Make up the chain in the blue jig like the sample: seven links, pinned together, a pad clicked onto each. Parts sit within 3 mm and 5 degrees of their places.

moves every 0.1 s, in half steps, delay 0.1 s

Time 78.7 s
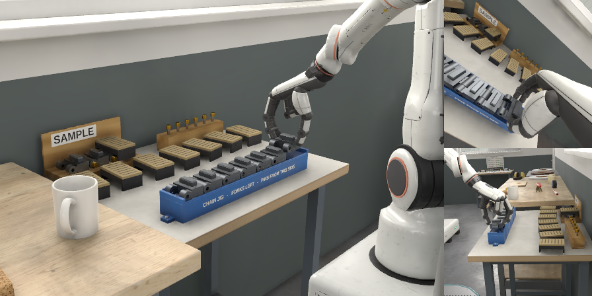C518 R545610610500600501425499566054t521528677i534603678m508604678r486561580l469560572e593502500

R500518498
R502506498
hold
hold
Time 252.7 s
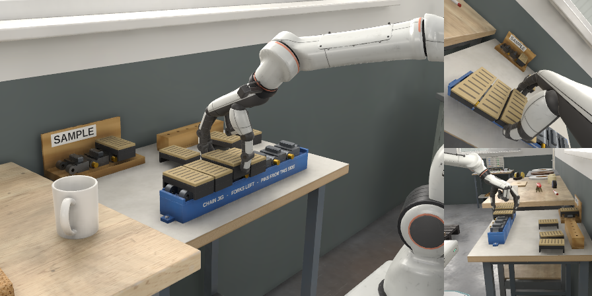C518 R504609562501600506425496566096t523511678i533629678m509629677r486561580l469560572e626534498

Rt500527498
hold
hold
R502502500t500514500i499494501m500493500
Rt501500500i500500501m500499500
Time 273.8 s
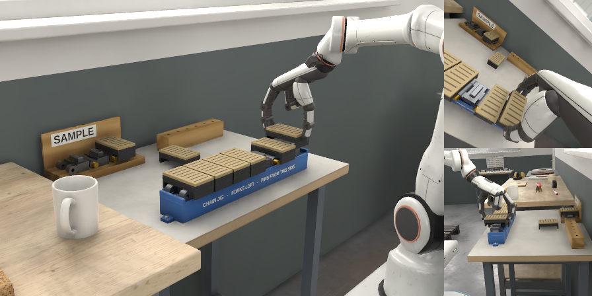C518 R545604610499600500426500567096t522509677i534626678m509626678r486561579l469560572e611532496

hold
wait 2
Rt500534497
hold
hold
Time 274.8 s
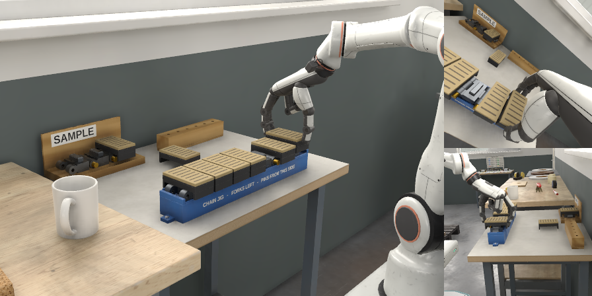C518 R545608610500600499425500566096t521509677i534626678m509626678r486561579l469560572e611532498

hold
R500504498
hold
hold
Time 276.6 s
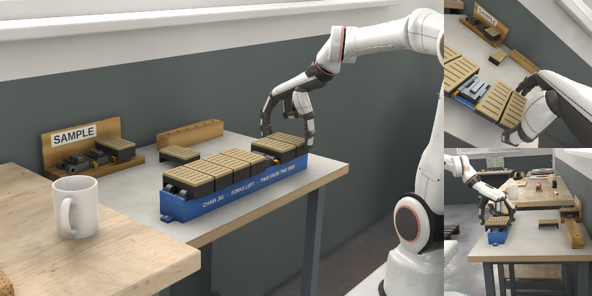C518 R545607610499600499425500566111t521500677i534632678m509633678r486557591l469556582e611532497

R502484500502500500500t500512500i500488500m500488500
R502496500t500512500i500488500m500488500
R500498500t500511500i500488500m500488500
Rt500510500i500489500m500488500
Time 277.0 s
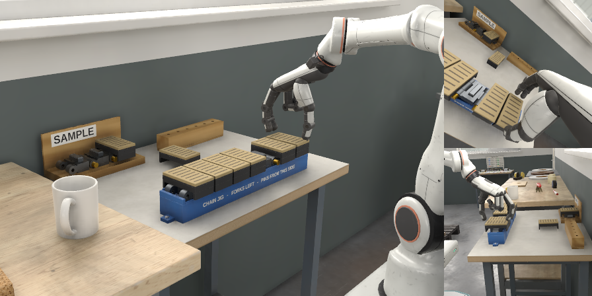C518 R545604610499600500425499566084t521514677i534618678m509619678r486557594l470555584e611532496

Rt500509500i500495500m500495500
Rt500502500i500496500m500496500
Rt500502500
R500510500t500502500i500497500m500497500r500500499
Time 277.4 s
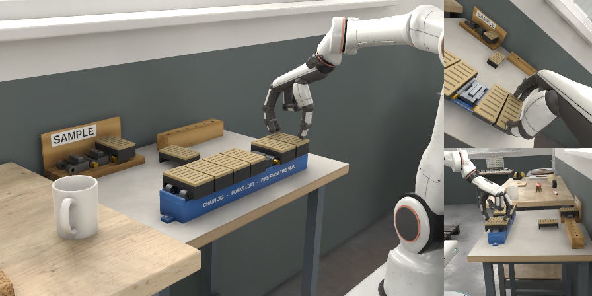C518 R545604610499600500425499566067t521522677i534610678m509611678r486557594l470555584e611532497

R500522500t501512499i499493499m500493499r500501497l501501497
R500528498t500502500i500499500m500499500r500501500l501500500
R502534498t500501500i500502500m500502500r500500501l500500501
R502542498
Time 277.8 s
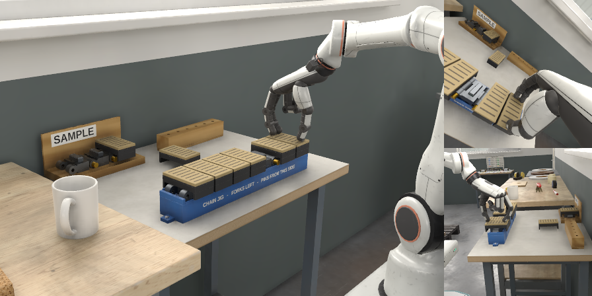C518 R545606610499600501425499566060t521525676i533607678m509605677r486557593l470555583e611532497

R502550498m500504501
R500552498t500499501i500502501m500503501
hold
Rm500504501
Rt500499501i501503501
R502548498t500496501i501506501m501507501
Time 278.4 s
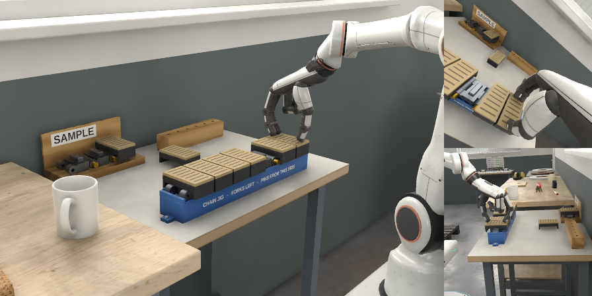C518 R545606610499600500425499567061t521525676i533607678m509608677r486557594l469555584e611532497

R500526498
R494502499t500494501i500508501m501508502
R467472503t500487501i500514500m500513501
R433448508502498500500t500483500i500520499m500518500
R403462511t500485499i500515499m499514499
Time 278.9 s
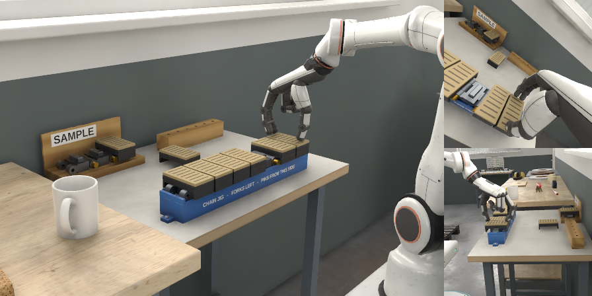C518 R540602611499600500425500566082t521516677i534619678m509620679r486557594l469555584e610532500

R381498510500498500500t500487499i500511500m500511499
R373518511500496500500t500492500m500505500
R372520513
R372518513
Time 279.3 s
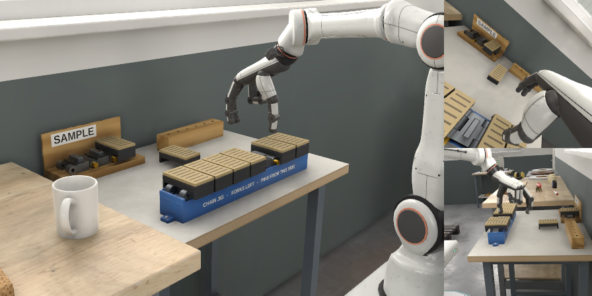C518 R518601613501600499424501565111t521501676i534633678m509633678r486557594l469555584e604532511

R372518513502498502500
R372518513
R379520512503498505500
R397526510503498505500
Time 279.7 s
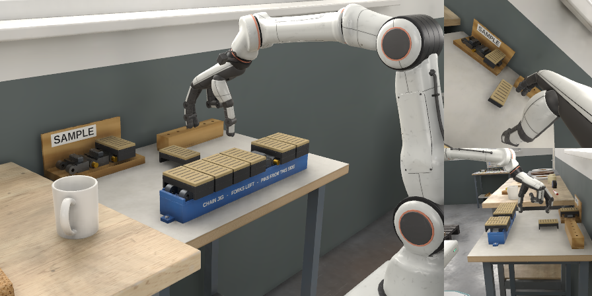C518 R490605616502600499423502564113t521499677i534634678m509634678r486557594l469555584e589536526

R421534507501498504500
R456542505
R485542503
R500526500
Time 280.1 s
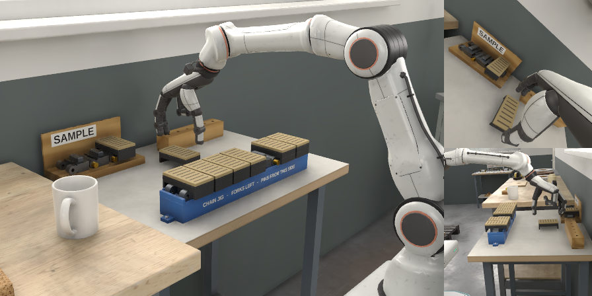C518 R472614618501600499422501563113t521499677i534634678m509634678r486557594l469555584e577541533

hold
R504498501
hold
hold
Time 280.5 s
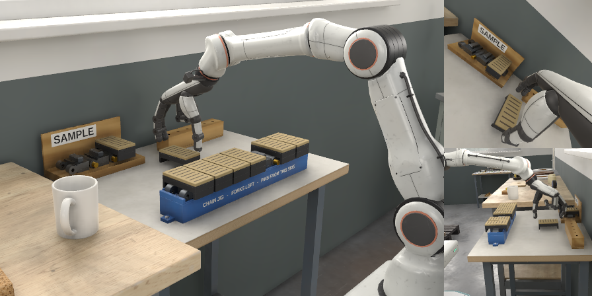C518 R472616618500600500422500563113t521499677i534634678m509634678r486557594l469555584e577541533

hold
hold
R504498499
hold
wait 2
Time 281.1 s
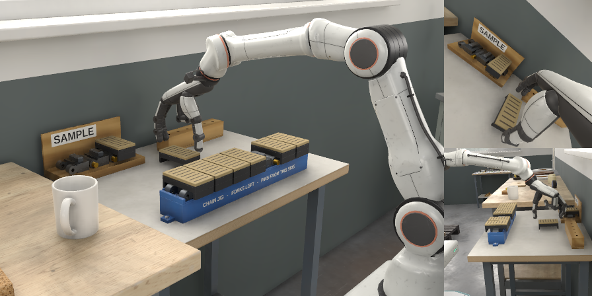C518 R472616618500600500422500563113t521499677i534634678m509634678r486557594l469555584e578541533

R500514500
R500528500
R502536498
R502530498
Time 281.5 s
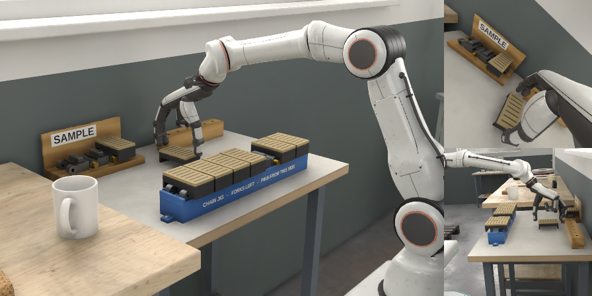C518 R472621618500600500422500563113t521499677i534634678m509634678r486557594l469555584e577541534

R502518498
hold
hold
Rt500502500i500497500m500497500
R502498500t500504500i500495500m500495500
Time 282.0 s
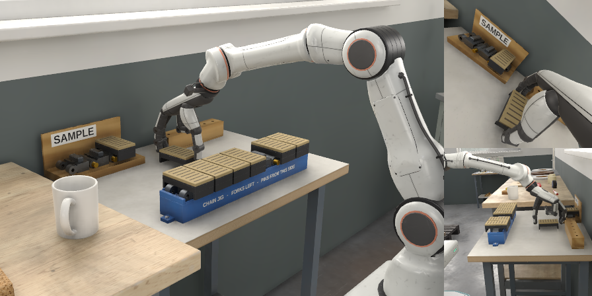C518 R472624618500600500422500563113t521500677i534633678m509634678r486557594l469555584e577542534

Rt500504500i500495500m500495500
Rt500504500i500494500m500495500
Rt500504500i500494500m500495500
Rt500504500i500494500m500495500
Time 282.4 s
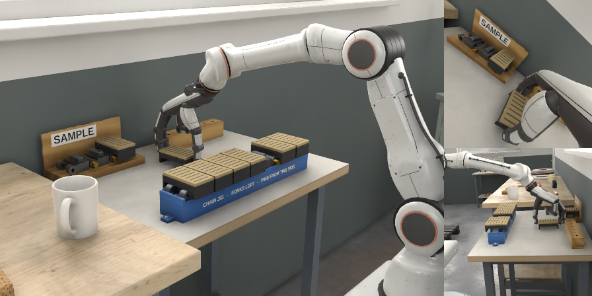C518 R472624618500600500422500563103t521504677i534628678m509628678r486557594l469555584e577542534

Rt500499500i500500501m500499500
Rt500511500i499495500m500496499r500500498l501500499
Rt501524500i499489500m500490499r500500496l501501496
Rt502534498i499484499m500485498r500500496
Rr500500496l501501496
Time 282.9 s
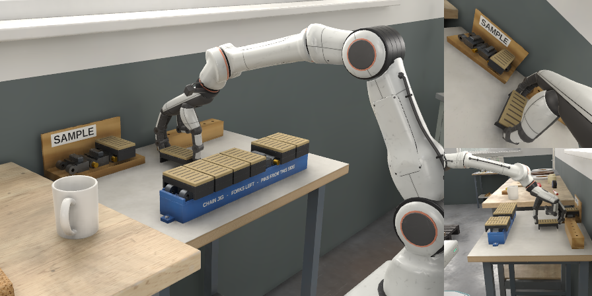C518 R472624618500600500422500563097t521506677i533624678m509625678r486557592l470556583e577542534

Rt502534498i499482499m499483498r500500496l501501497
Rr500500496l501501497
Rr500501496l500501497
Rm500484498r500501496l500501497
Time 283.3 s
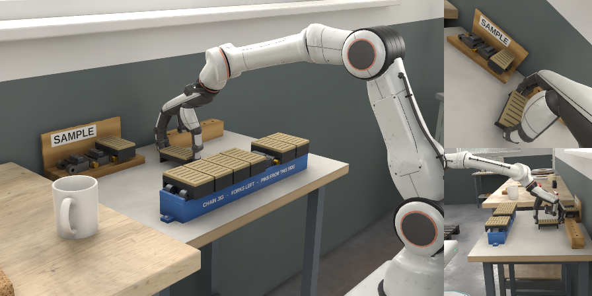C518 R472624618500600500422500563096t521507677i534624678m509624678r486557586l470557577e577542534

R502494498
R502476498r499501496l500501497
R507454497
R526432485
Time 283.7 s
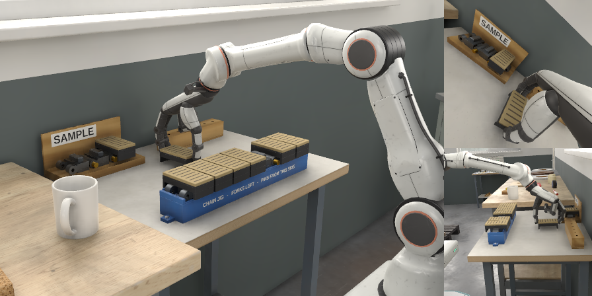C518 R472622618500600500422500563096t521506677i534623678m509624678r486558582l470558574e577541534

R549422472r500502499l500501499
R575426457500502500500
R591440449
R597448444498502500500r499502499
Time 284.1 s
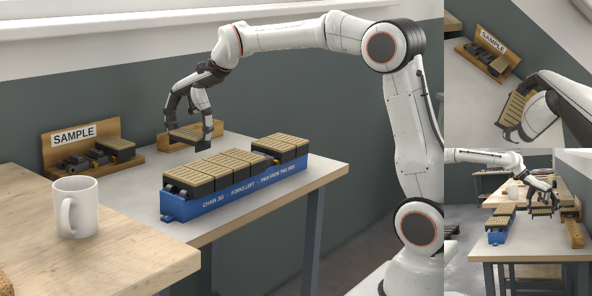C518 R484606611499600500423499564096t521506677i534623678m509624678r486560580l469560572e591534521

R594452445498502498500
R594452445498502498500
R598450444498502498500
R597452444498502498500
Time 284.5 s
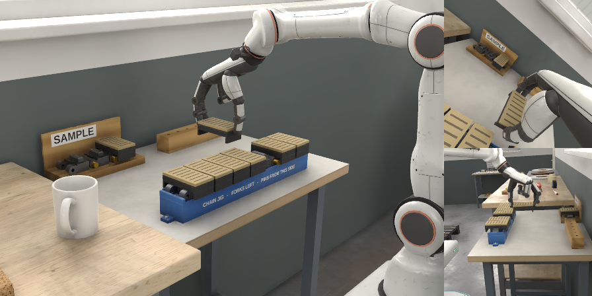C518 R502597600498600501424498565096t521506677i534623678m509624678r485561579l469560572e604532509

R592462447
R573490457497502495500
R552520471
R530546484
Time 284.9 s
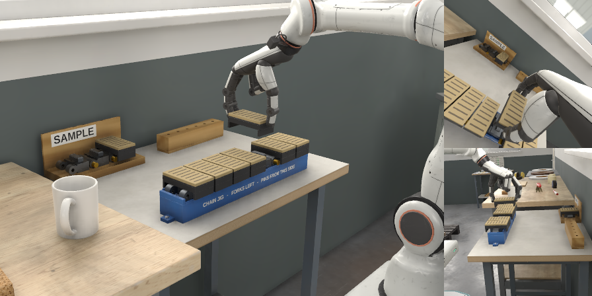C518 R520590589498600501425498566096t521506677i534623678m509624678r485561579l469560572e618533494

R511558494498500498500
R502558500
R500544500
R500524500
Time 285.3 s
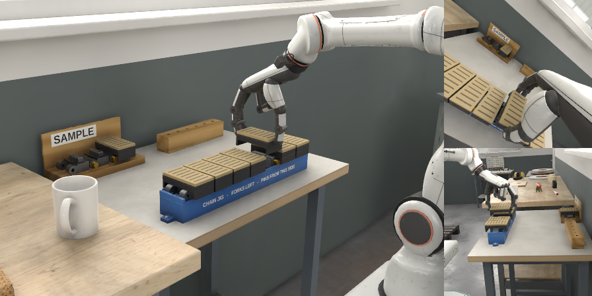C518 R524601587500600500425500566096t521506677i534623678m509624678r485561579l469560572e620534491

hold
hold
hold
R502510498
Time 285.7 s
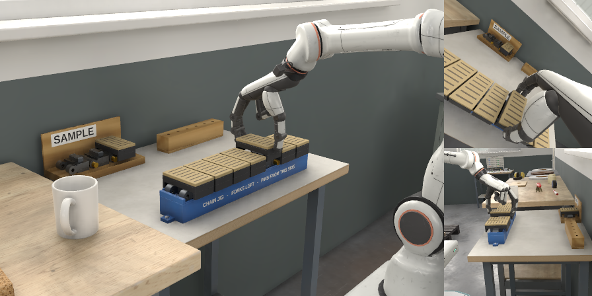C518 R524605587500600500425500566096t521506677i534623678m509624678r485561579l469560572e620534492

R502520498498500500500
R500524500
R500522500
R502514500
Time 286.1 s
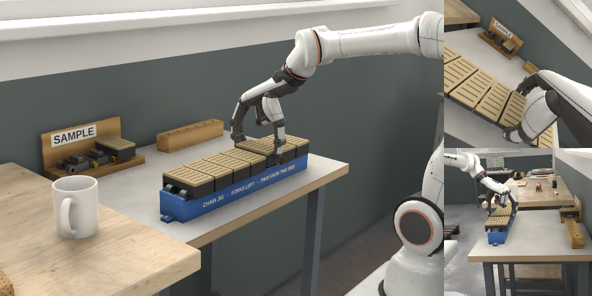C518 R524609587500600499425501566096t521506677i534623678m509624678r485561579l469560572e620534492

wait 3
Rt501517500i499491500m500492499
Rt499500500i500499500m500499500
Rt500499500i500501500m500501500
Rt500499500i500502500m500502500
Rt500499500i500502500m500502500
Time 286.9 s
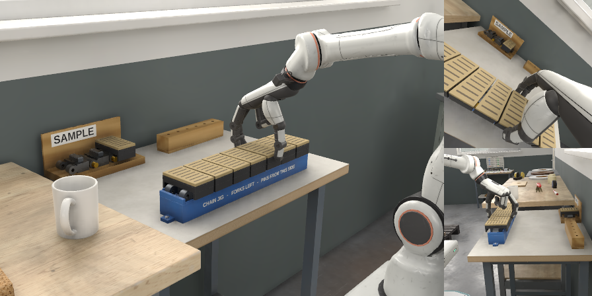C518 R524610587500600499425500566100t521504677i534625678m509626678r485561579l469560572e620534492

Rt500498500i500503500m500503500
R500500500t500495500i500506500m500506500r500497504l501497503
Rt500496500r501496505l500498504
Rt500499500r500497509l501497508
Rr500499507l501499505
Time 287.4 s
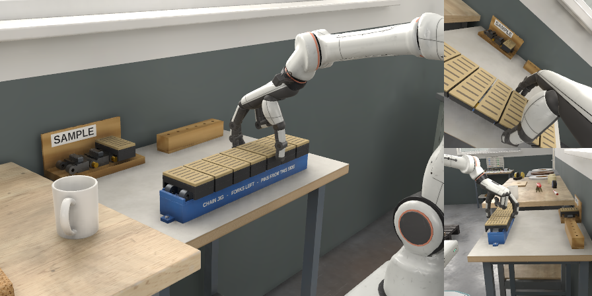C518 R524610587500600499425501566111t521499677i534632678m510632678r486558584l469558576e619534492

R500488500r500499505
R500468500t500501500r500500503l500500502
R502462498t500505500i500494500m499494500r500500504l501499505
R504474499502500500500t500511500i500488500m499489500l501499504
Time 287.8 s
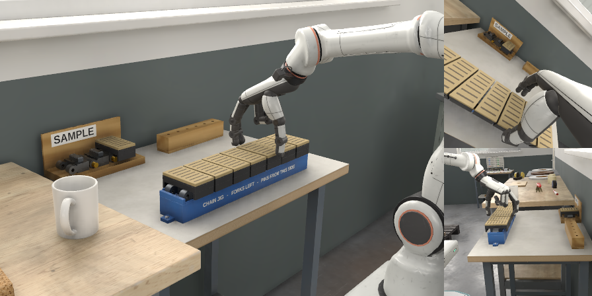C518 R524606587500600499425500566110t521500677i534632678m509632678r486557591l469556581e620534492

R504490499t500512500i500487500m500488500
R502496498500500502500t500511500i500487500m500488500
Rt500510500i500488500m500488500
Rt500510500i500495500m500495500
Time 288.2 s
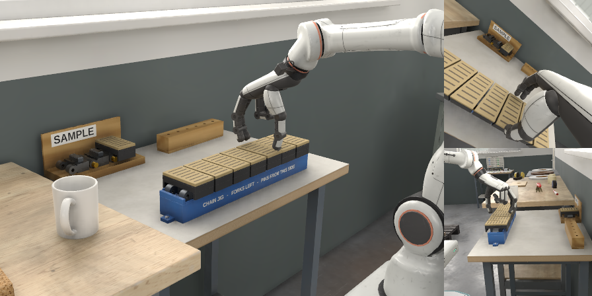C518 R524604587499600500425499566080t521514677i534615678m509616678r486557594l470555584e621534491

Rt500508500i500496500m500495500
Rt500501500i500497500
R500506500t501510499i499491500m500492499r500501497l500501497
R500516500t500499500i500499500m500499500r500500501l500500501
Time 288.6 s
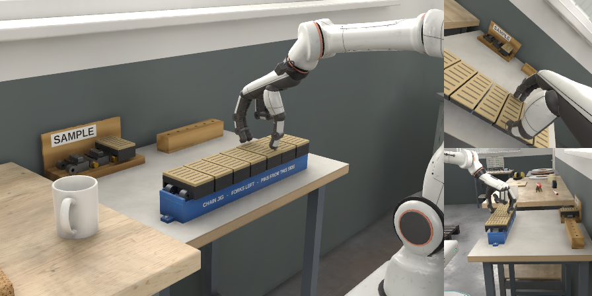C518 R524604587499600500425499566062t521524677i534606678m509608678r486557593l470556584e621534491

R502524500t501511499i500496500m500495499r500500499l500500499
R502526500t500497500i500504500m500502500r500500502l500500502
R502536498t499498500i500505500
R502546500t499497500i500506500m500504501r500500501
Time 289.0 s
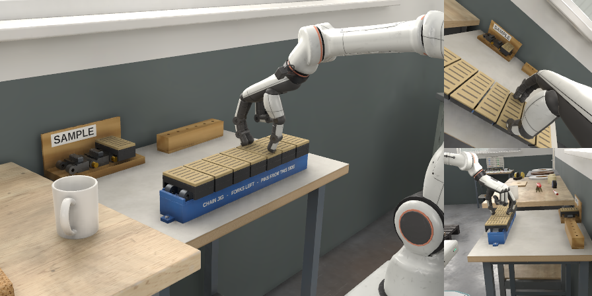C518 R524606587498600500425499566058t522526676i533605677m509606677r486557593l469556584e620534491

R502548500t499496501m500504501
R502548500i501506501m500504502
Rt499496502i501507502
R502548498t499495502i501508502m501505502
hold
R502538498t498492502i501512501m500508502
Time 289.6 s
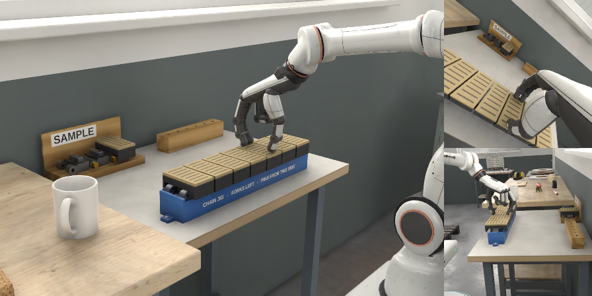C518 R524606587499600499425499566058t522527676i534605678m509607677r486557594l469556585e620534492

R502518500t498490502m500509502
R505486497t498486501i500516501m500512502
R515444489t498479500i500517500m500517501
R525408479t500485499m500515499
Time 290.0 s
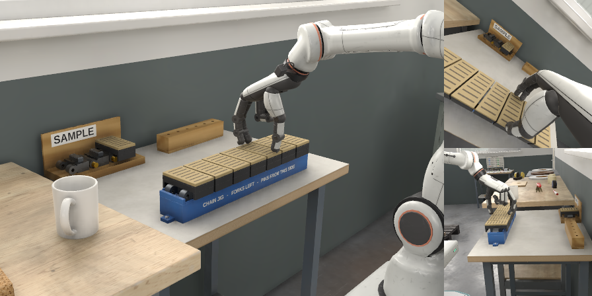C518 R525604586500600499425500566081t520516678i534620679m509617679r486557594l469556585e620534491

R538402469t501491499i500506499m500509499
R540420468t501498499i500500499m500502499
R532444474t501500500m500499500
R518466485i500499500
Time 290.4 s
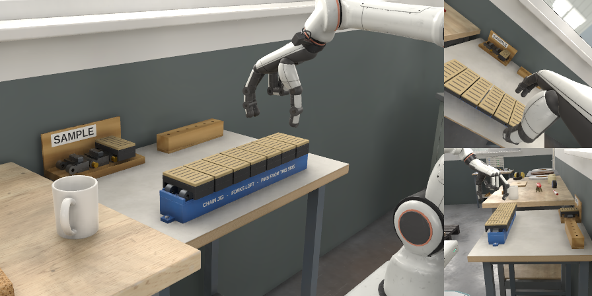C518 R532585580498600501425498566101t521506676i534628678m509628678r486557594l469556585e626537484

R508486493
hold
hold
hold
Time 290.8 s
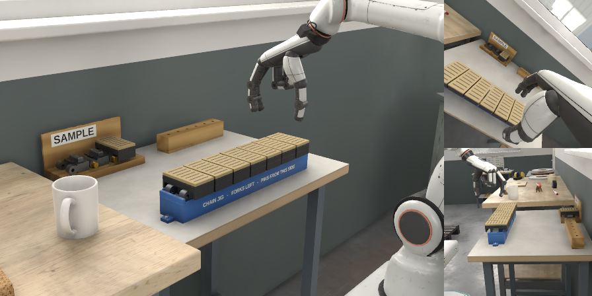C518 R534582578499600500425499566101t521505677i534627678m509628678r486557594l469556585e627538482

hold
hold
R500500502
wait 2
R500502500
